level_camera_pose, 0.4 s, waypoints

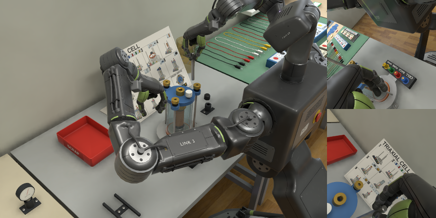R 111 633 1117, 1 100 0, -92 1 38, 1, tips 16 38 123, 24 53 125, 6 57 126, -10 42 56, -22 42 51. L -32 694 880, -1 100 0, -89 -1 -46, 35, tips 15 -21 125, 24 -72 125, 7 -72 125, -10 -41 65, -21 -39 60. Base. Camera 965, 0 62 79, 100 -1 0
R528658529501600500408501538001t500500500i500500500m500500500r500500500l500500500 L492674470499600500411499454035t500500500i500500500m500500500r500500500l500500500 B500500500

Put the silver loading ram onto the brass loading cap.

R517658516501600500407501538000t500516494i498494497m499489495 L492673470499600500411499454036i500499500
